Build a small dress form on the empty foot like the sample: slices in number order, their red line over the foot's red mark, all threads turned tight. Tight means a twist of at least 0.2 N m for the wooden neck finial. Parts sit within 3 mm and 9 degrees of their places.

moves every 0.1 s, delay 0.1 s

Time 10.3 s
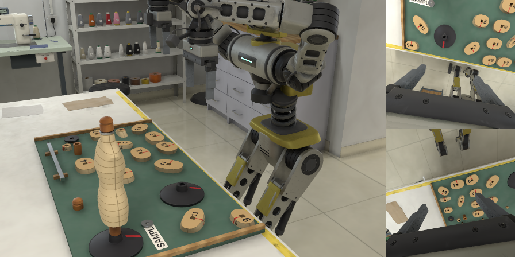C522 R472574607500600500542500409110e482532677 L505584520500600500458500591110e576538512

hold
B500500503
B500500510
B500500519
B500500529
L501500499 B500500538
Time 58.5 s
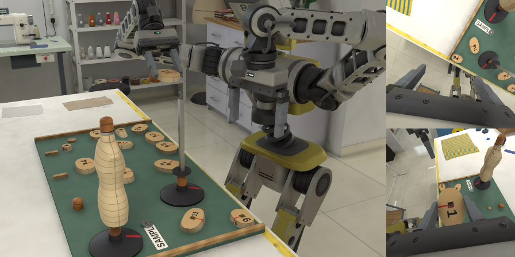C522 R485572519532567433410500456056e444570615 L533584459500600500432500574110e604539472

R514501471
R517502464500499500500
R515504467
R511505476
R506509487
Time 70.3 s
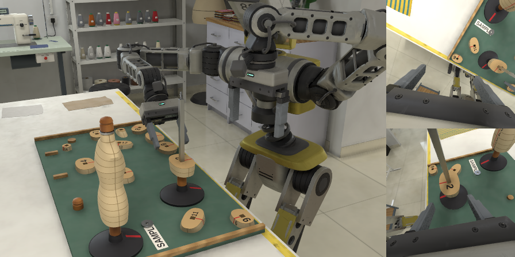C522 R485620520532567433410500456075e444584622 L533584458500600500432500574110e604538472

R488506548
R488508548
R489510548
R489511548
R489512548
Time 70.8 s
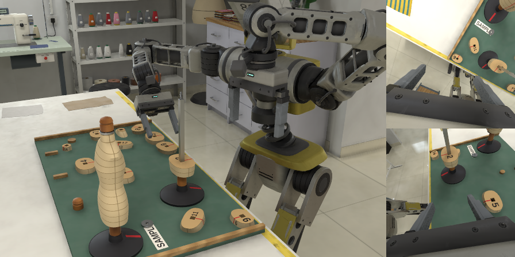C522 R478624547532567433410500456075e455585653 L533584459500600500432500574110e604539472

R489512547
R490513547
R490513548
R490513548
R490513547
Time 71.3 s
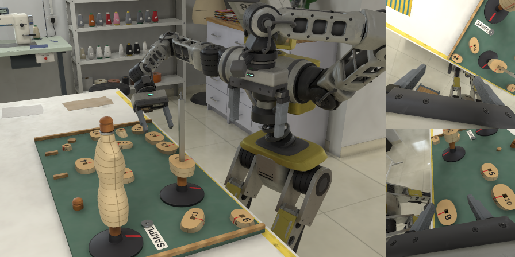C522 R472631573532567433410500457075e477582675 L533584458500600500432500574110e604539472

R490512545e534500515
R491510537
R494507526
R497504515
hold
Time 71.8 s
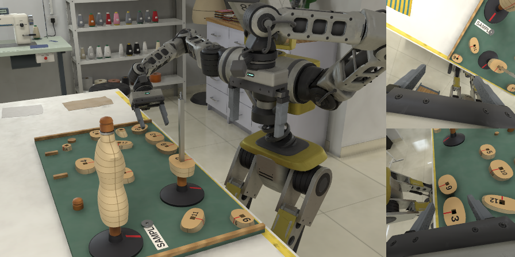C522 R467636592532567433410500456075e493581683 L533584459500600500432500574110e604539472

hold
hold
hold
R499507500
R499515500
R500521500
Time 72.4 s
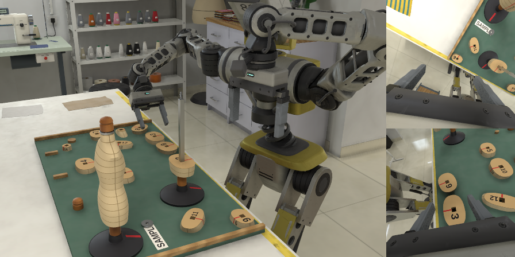C522 R467637593532567433410500456075e494580683 L534584458500600500432500574110e604539472

R500522500
R500518500
R499512500
R500506500
hold
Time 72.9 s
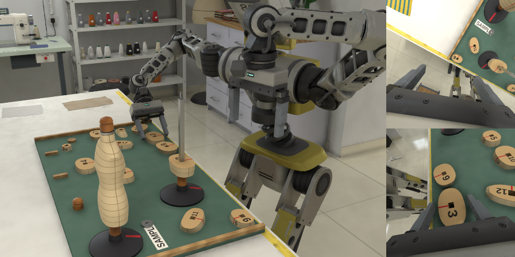C522 R467647593532567433410500456075e490581681 L533584458500600500432500574110e604539472

hold
R500500500500500500460
R500500500500500500460
R500500500500500500460
R500500500500500500490
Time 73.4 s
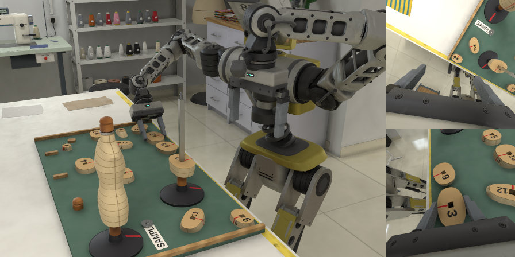C522 R467648593532567433410500456058e490581681 L533584458500600500432500574110e604539472

R500498499500500500490
R501493496500500500490
R502486492
R503475485
R504465478
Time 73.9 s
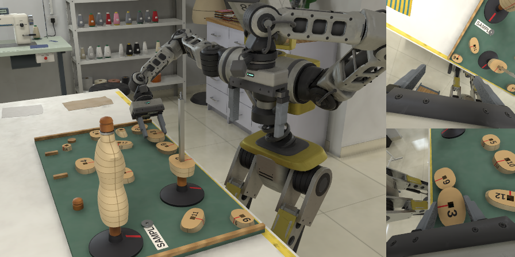C522 R468643590532567433410500456058e490581681 L533584458500600500432500574110e604539472

R506461473
R507461469
R507462466
R507463465
R508464464
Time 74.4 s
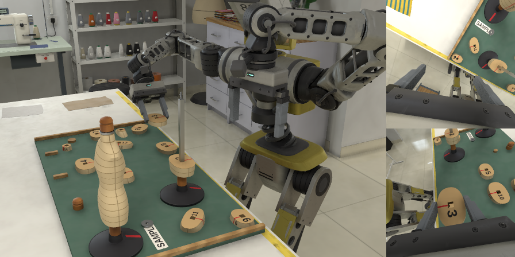C522 R471622574532567433410500456058e483581678 L533584458500600500432500574110e604539472

R508465463
R508465463
R508466463
R508466463e465496461
R508466462e467491458
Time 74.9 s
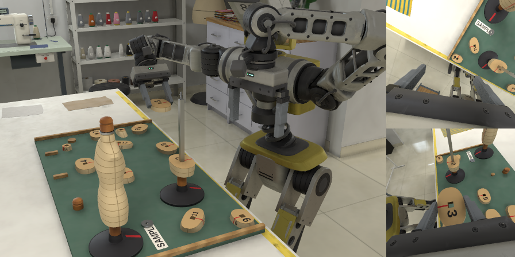C522 R476603554533567433410500456058e463583663 L533584459500600500432500574110e604539472

R508467462e470488454
R508467462e475485454
R508466462
R508466463
R508468465
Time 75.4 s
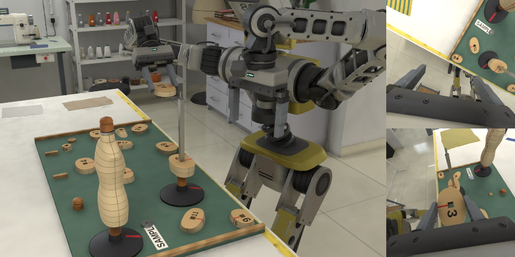C522 R481584533533567433410500456058e448575637 L533584458500600500432500574110e604538472

R507470467
R505477475
R504485485
R501493494
R500497498
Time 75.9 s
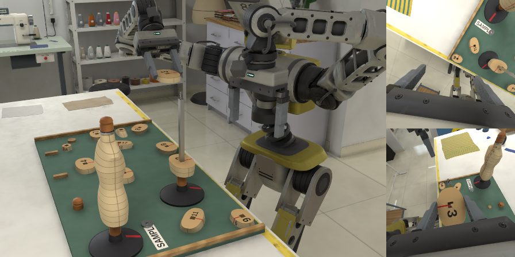C522 R484572520533567433410500456058e445567618 L533584458500600500432500574110e604538472

hold
hold
R504501491
R509502481
R515502468
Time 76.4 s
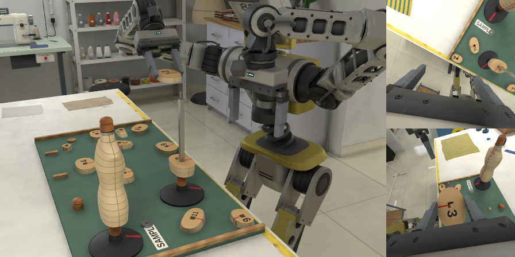C522 R485572518533567433410500456058e445566616 L533583459500600500432500574110e604538472

R518502462
R516504466
R512506475
R507511486
R503516494e499503498
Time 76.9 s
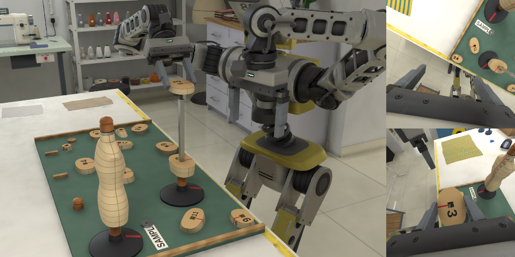C522 R494574501533567433410500456058e447563599 L534584458500600500432500574110e604538472

R500525499
R499533501
R500543500
R500550500
R500554500
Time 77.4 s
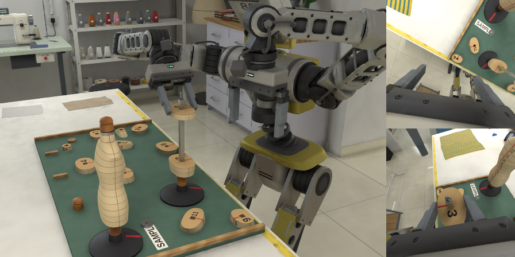C522 R494592500533567433410500456058e446569600 L533584458500600500432500574110e604538472

R499553501
R499550501e498520503
R500545500e499516501
R501532500e499513501
R500517500
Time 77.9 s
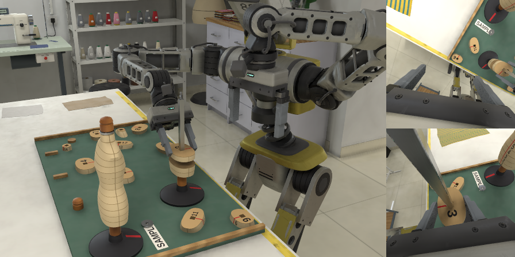C522 R494619500533567433410500456058e444581601 L534584458500600500432500574110e604538472

R500506500
hold
hold
R500500500500500500516
hold
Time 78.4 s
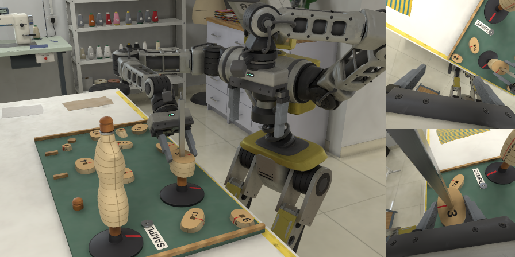C522 R494622500532567433410500456058e444583601 L533584458500600500432500574110e604538472

hold
hold
R499499503
R497497507
R493494514
R489491521
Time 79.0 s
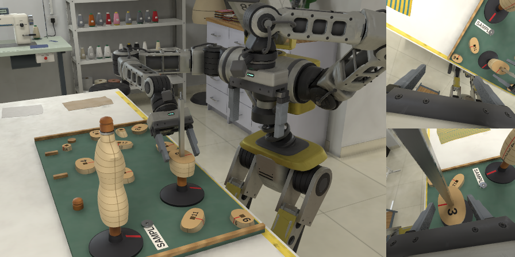C522 R493621501533567433410500456074e444583603 L533584458500600500432500574110e604538472

R483490527
R477491530
R470496530
R463502529
R457507526
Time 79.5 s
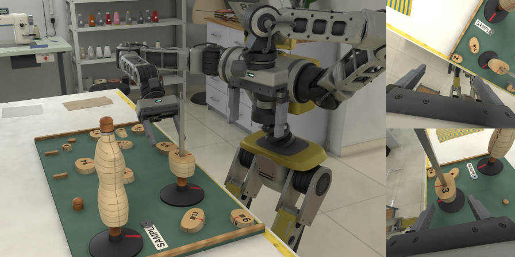C522 R482617516532567433410500456074e444583621 L534584458500600500432500574110e604538472

R455511523
R454513520
R454515518e505503514
R454516516
R453516515
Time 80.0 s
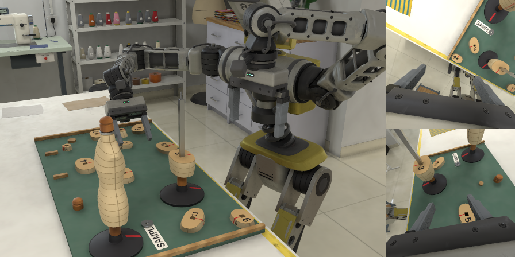C522 R458623528533567433410500456074e447587636 L533583459500600500432500574110e604538472

R453517515
R453517515
R455517515
R457515515
R464513513
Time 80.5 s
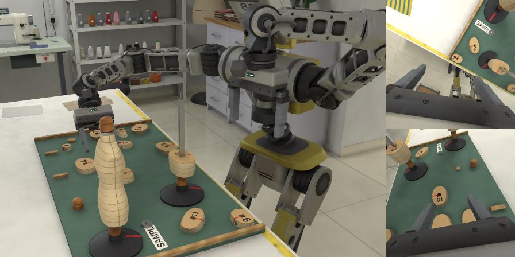C522 R432632536533566433410500456074e447591636 L533584458500600500432500574110e604538472

R474509509
R486505505
hold
R499500500
hold
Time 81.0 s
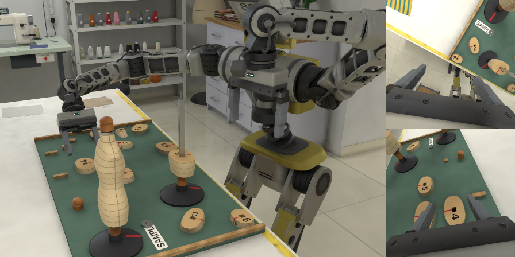C522 R420636540533567433410500456074e447593633 L533584458500600500432500574110e604538472

hold
R499507500
R499515500
R500521500
R500522500
R500518500500501500500
